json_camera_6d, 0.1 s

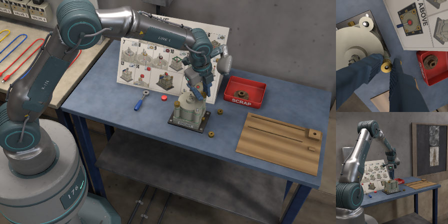R 139 -70 1328, 18 57 80, 85 -50 17, 19. Base. Camera 1055, -1 -67 -75
{"arm": {"position": [0.139, -0.070, 1.328], "rotation": [-0.497, -0.650, 0.575, 0.849, -0.500, 0.169], "gripper": 0.019}, "base": [0.000, 0.000, 0.000]}

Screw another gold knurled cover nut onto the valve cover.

{"arm": {"position": [0.142, -0.065, 1.325], "rotation": [-0.031, -0.743, 0.669, 0.977, -0.165, -0.138], "gripper": 0.001}, "base": [0.000, 0.000, -0.001]}
